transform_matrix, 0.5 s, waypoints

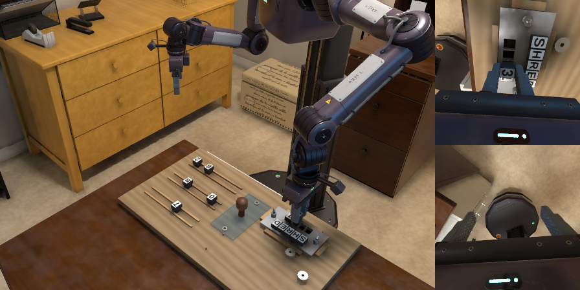R 418 -146 892, 0 0 -100, -34 -94 0, 110. L 290 546 832, 0 0 -100, 90 44 0, 25. Base. Camera 778 1218 1656, -28 -75 -60, -94 35 1
right matrix: 0.940 -0.341 0.001 0.418 -0.341 -0.940 0.000 -0.146 0.001 0.000 -1.000 0.892; gripper: 0.110
left matrix: -0.442 0.897 -0.005 0.290 0.897 0.442 0.001 0.546 0.003 -0.004 -1.000 0.832; gripper: 0.025
base: 0.000 0.000 0.000

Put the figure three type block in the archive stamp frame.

right matrix: 0.940 -0.341 0.001 0.418 -0.341 -0.940 0.001 -0.146 0.001 -0.001 -1.000 0.892
left matrix: -0.442 0.897 -0.004 0.291 0.897 0.442 0.001 0.545 0.003 -0.003 -1.000 0.819; gripper: 0.020
base: 0.000 0.001 0.000
